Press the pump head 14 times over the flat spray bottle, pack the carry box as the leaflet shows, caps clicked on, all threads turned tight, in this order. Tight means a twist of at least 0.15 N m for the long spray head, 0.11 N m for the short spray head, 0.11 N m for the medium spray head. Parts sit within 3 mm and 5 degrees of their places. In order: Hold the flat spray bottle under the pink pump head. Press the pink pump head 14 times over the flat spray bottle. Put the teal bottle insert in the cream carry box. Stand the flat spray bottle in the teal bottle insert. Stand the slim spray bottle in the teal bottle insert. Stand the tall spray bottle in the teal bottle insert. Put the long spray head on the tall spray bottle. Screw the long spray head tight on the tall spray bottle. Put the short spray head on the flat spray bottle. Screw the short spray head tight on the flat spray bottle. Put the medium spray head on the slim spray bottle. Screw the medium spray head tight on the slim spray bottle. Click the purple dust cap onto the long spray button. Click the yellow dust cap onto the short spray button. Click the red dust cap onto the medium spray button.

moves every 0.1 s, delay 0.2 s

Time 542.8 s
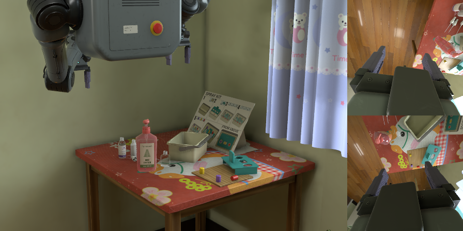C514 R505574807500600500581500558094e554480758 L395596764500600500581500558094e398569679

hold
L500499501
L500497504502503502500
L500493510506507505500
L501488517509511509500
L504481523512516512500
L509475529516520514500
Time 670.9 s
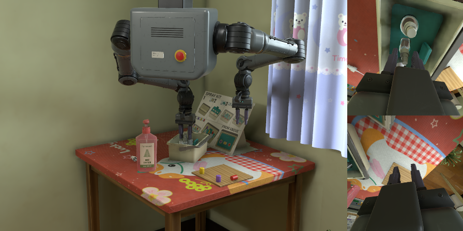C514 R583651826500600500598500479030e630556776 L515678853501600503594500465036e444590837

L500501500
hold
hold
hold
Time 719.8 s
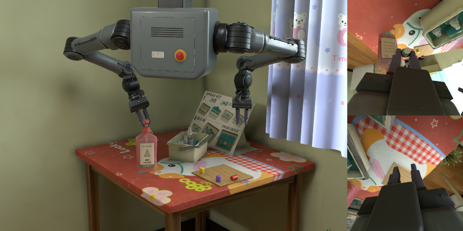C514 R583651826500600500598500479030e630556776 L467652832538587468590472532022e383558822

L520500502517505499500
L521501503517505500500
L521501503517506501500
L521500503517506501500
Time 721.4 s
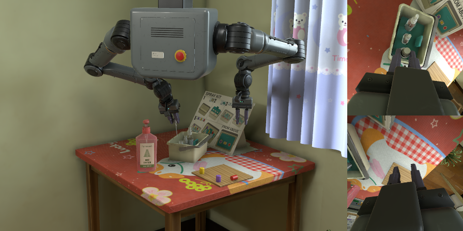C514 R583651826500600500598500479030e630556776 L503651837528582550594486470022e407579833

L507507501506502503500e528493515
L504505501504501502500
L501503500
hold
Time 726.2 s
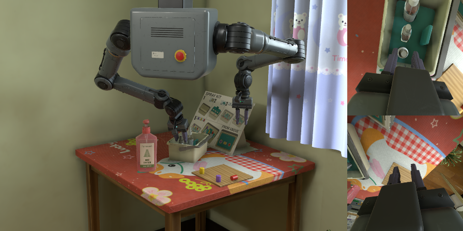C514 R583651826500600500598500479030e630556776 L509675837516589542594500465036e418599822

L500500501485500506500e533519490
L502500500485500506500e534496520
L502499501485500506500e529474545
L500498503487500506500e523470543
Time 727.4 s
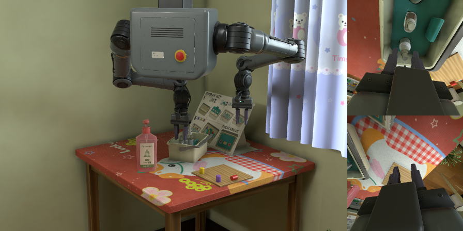C514 R583651826500600500598500479030e630556776 L509674838500600500594500465036e438592835

hold
hold
hold
hold
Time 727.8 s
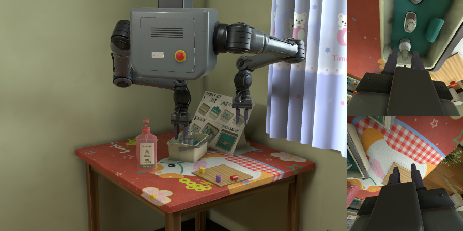C514 R583651826500600500598500479030e630556776 L509674838500600500594500465036e438592835

hold
hold
L500501500500500500490
L500501501500500500464e500495504
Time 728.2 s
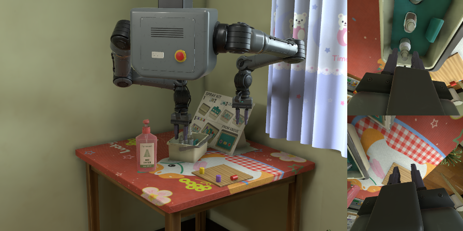C514 R583651826500600500598500479030e630556776 L509674838500600500594500465036e438592835

L500501500
hold
hold
hold
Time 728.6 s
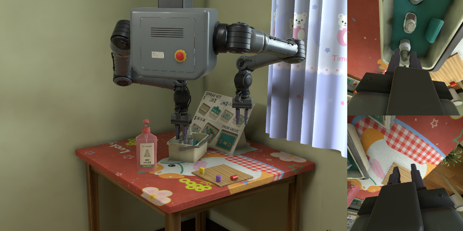C514 R583651826500600500598500479030e630556776 L509675838500600500594500465019e438591836

L499503500
L499504499500504500500e500494505
L500505499500522500500e504478517
L499505499499542500500e507469522
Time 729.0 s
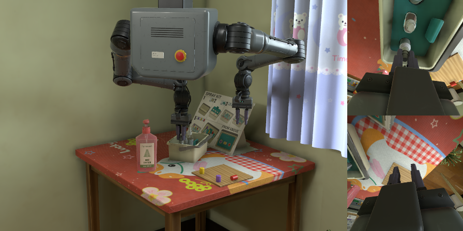C514 R583651826500600500598500479030e630556776 L509675838500600500593500464016e438590837

L499505499499551500500e506476516
L499505499500552500500e505486509
L499505498501552500500e505490507
L499505499500553500500e505490506
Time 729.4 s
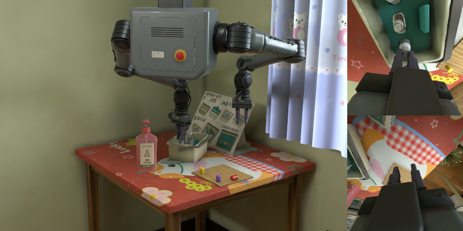C514 R583651826500600500598500479030e630556776 L509675838500600500555500417016e441579844

L499505499500553500500e506490506
L499505499500553500500e506489506
L499505499501553500500e506492504
L499505499501553500500e505494503
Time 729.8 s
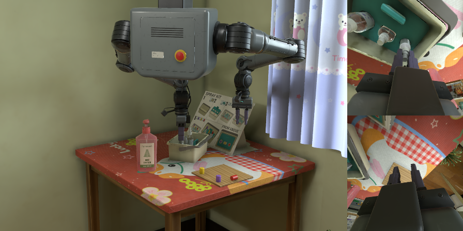C514 R583651826500600500598500479030e630556776 L509675838500600500479500402016e443574848

L499505499500553500500
L499505499500553500500
L499505499501553500500
L499505499501553500500
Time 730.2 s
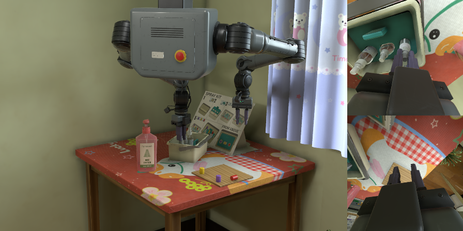C514 R583651826500600500598500479030e630556776 L509675838500600499415500447016e445570849

L499505499500552500500e511486505
L499505499500552500500
L499505499500553500500
L499505499500553500500
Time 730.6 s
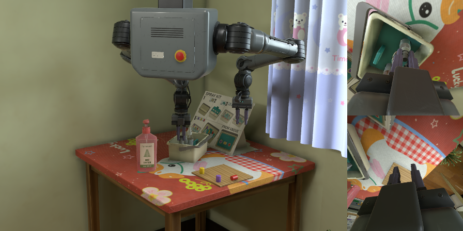C514 R583651826500600500598500479030e630556776 L509675838500600500403500523016e449564852

L499505499500553500500
L499505499500553500500
L499505499500553500500e507494501
L499505499500553500500e501500500
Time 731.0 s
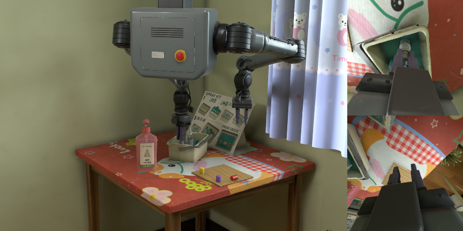C514 R583651826500600500598500479030e630556776 L509675838500600500449500586016e454558853

L499505499500553500500e501500500
L500505499500552500500e502500500
L500505499500553500500e500504499
L499505499500553500500e498505499
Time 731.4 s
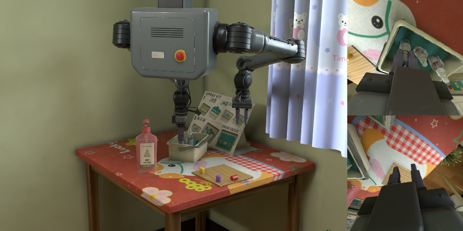C514 R583651826500600500598500479030e630556776 L509675838500600500516500599016e455557853

L499505499500553500500e500500500
L499505499500549500500
L500503499500530500500
L500501499500511500500
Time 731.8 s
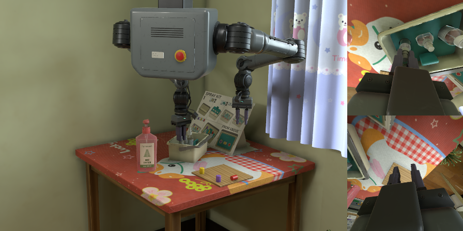C514 R583651826500600500598500479030e630556776 L509675838500600500582500557016e455557853

L500500499
hold
hold
hold
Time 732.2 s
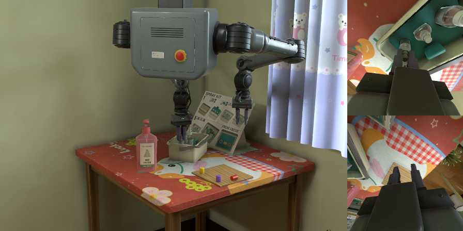C514 R583651826500600500598500479030e630556776 L509675838500600500594500533016e457555854

L500500500500500500510
L500500501500500500508
hold
hold
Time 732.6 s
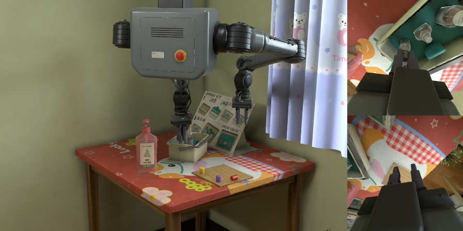C514 R583651826500600500598500479030e630556776 L509675838500600500594500533016e457555854

hold
hold
L500500500500498500500
L500500500500481500500
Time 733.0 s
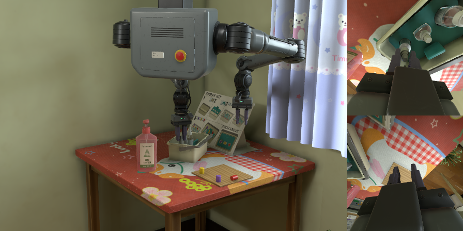C514 R583651826500600500598500479030e630556776 L509675838500600500594500533024e457555854

L500501499500461500500
L500501499500452500500
L500500500500451500500
L500500500500450500500
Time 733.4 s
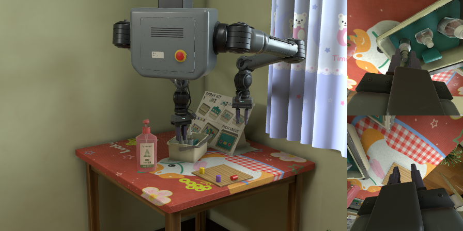C514 R583651826500600500598500479030e630556776 L509675838500600500575500567024e453559853

L500500500500450500500
L500500500500450500500
L500500500500451500500
L500501500500451500500
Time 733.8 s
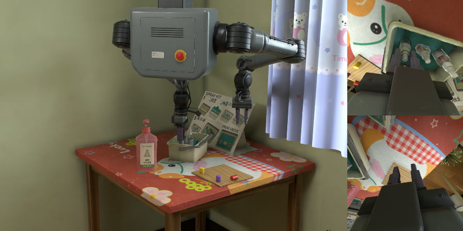C514 R583651826500600500598500479030e630556776 L509675838500600500517500599024e449564852

L500501500500451500500
L500500500500450500500e494510496
L500500500500452500500
L500500500500469500500
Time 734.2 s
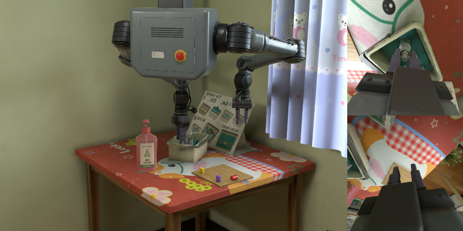C514 R583651826500600500598500479030e630556776 L509675838500600500445500583024e445570849

hold
hold
L501500500500500500476
hold
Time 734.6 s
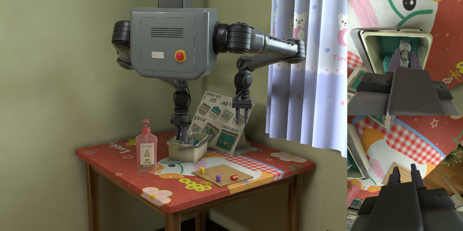C514 R583651826500600500598500479030e630556776 L509675838500600500413500549024e443573848

hold
hold
hold
hold
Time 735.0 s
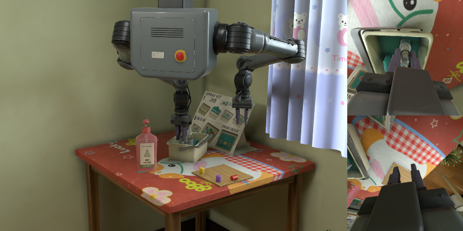C514 R583651826500600500598500479030e630556776 L509675838500600500413500549024e444573848

hold
L499502499
L499504499500502500500
L499505499500519500500
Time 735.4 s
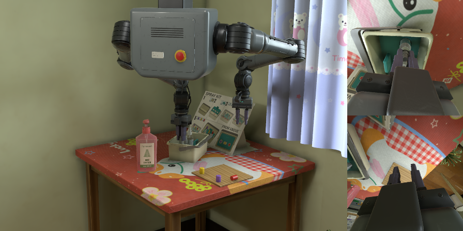C514 R583651826500600500598500479030e630556776 L509675838500600500413500549016e444573848

L499505499500538500500
L499505499500547500500
L499505499500548500500
L499505499500549500500
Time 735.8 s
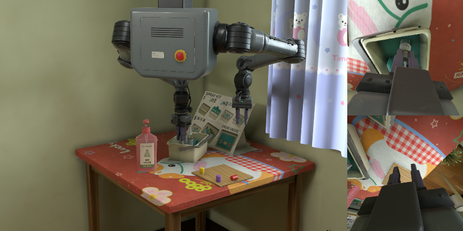C514 R583651826500600500598500479030e630556776 L509675838500600500438500578016e445570849

L498505499500549500500e511486505
L498505499500549500500e511485505
L499505499500547500500e510490503
L498508498501530500500e507497501
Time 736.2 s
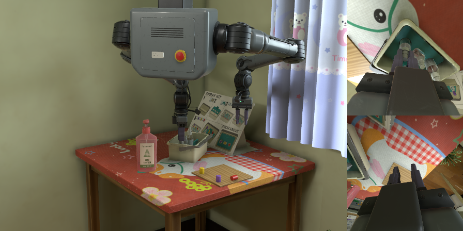C514 R583651826500600500598500479030e630556776 L509676838500600500497500600016e448565851

L497511497501512500500
L496514497
L495517496499503501500
L495517495499520501500
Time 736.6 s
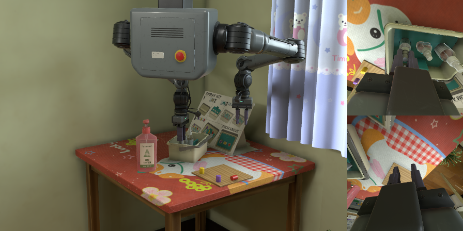C514 R583651826500600500598500479030e630556776 L509676838501600501542499591016e451562852

L496516496500540501500
L496516496500550501500
L495516496500550501500
L495516496500533500500
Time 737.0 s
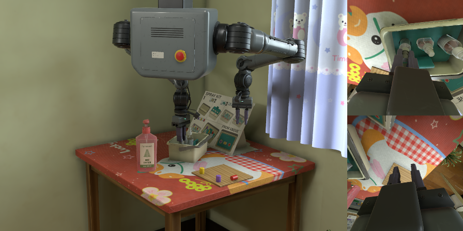C514 R583651826500600500598500479030e630556776 L509676838500600500574499567016e455558853

hold
L496516496499503501500
hold
hold
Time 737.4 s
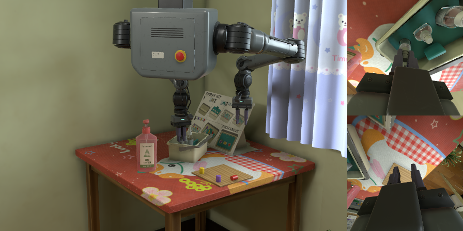C514 R583651826500600500598500479030e630556776 L509676838501600500594499534015e457555853

hold
L496516496500506501500
L496516496500511501500
L496516496500508501500
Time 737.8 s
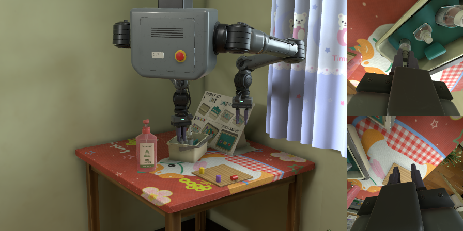C514 R583651826500600500598500479030e630556776 L509676838501600500595499532015e457555853

hold
hold
L496516496499501500500
hold
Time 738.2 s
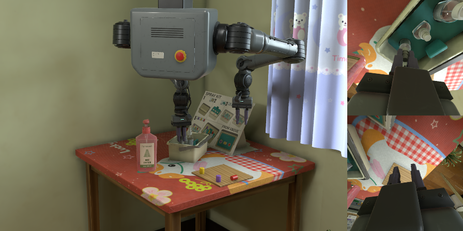C514 R583651826500600500598500479030e630556776 L509676838500600501597500524015e458554853

hold
hold
hold
hold
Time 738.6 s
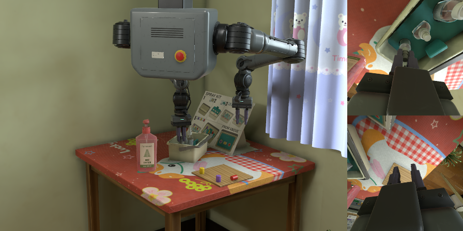C514 R583651826500600500598500479030e630556776 L509676838501600500597499523015e458554854

hold
hold
hold
hold
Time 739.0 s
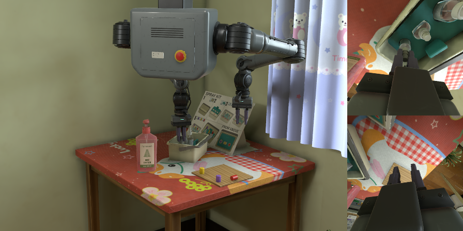C514 R583651826500600500598500479030e630556776 L509676838501600500597499523015e458554854

hold
hold
hold
hold
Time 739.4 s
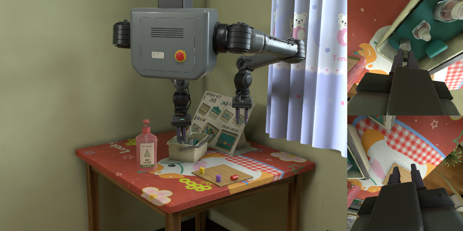C514 R583651826500600500598500479030e630556776 L509676838501600500597499523015e458554854

hold
hold
hold
hold
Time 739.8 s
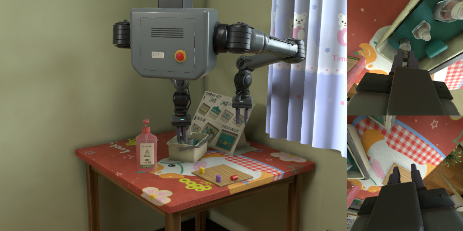C514 R583651826500600500598500479030e630556776 L509676838501600500597499523015e458554854

hold
hold
hold
hold
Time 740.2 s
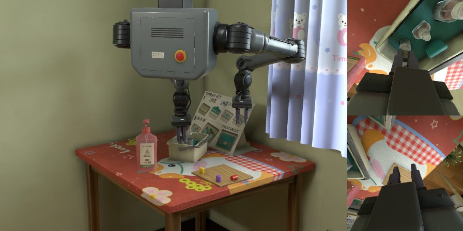C514 R583651826500600500598500479030e630556776 L509676838501600500597499523015e458554854

hold
hold
hold
hold
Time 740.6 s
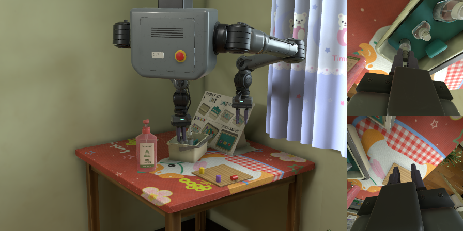C514 R583651826500600500598500479030e630556776 L509676838501600500597499523015e458554854

hold
hold
hold
hold
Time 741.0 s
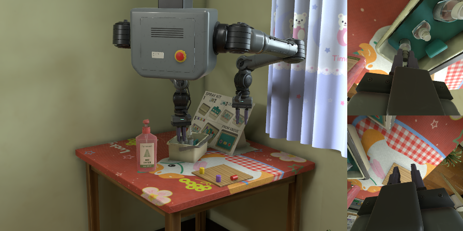C514 R583651826500600500598500479030e630556776 L509676838501600500597499523015e458554854

hold
L497512497
L498508498
L499504499
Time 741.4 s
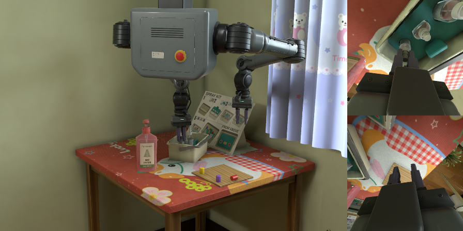C514 R583651826500600500598500479030e630556776 L509676838501600500597499523015e458554854

L500500500
L500498500
L501497501
L502497502
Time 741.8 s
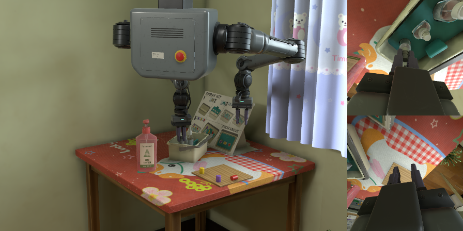C514 R583651826500600500598500479030e630556776 L509676838500600500597500523015e458554854

L502499502
hold
L500501500
L500502500
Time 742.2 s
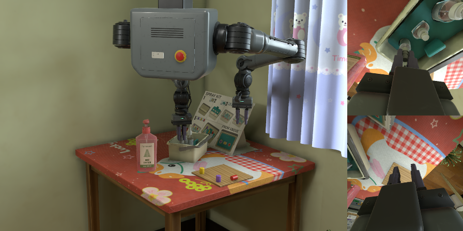C514 R583651826500600500598500479030e630556776 L509675838500600500597500523015e458553854

L500504500500500500517
hold
hold
hold
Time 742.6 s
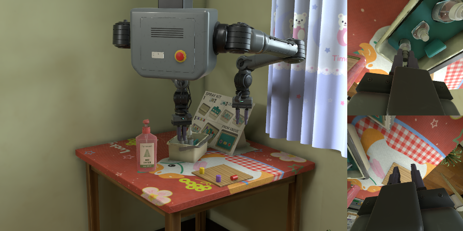C514 R583651826500600500598500479030e630556776 L509676838500600500597500523015e458554854

hold
hold
L499498500
L499486500
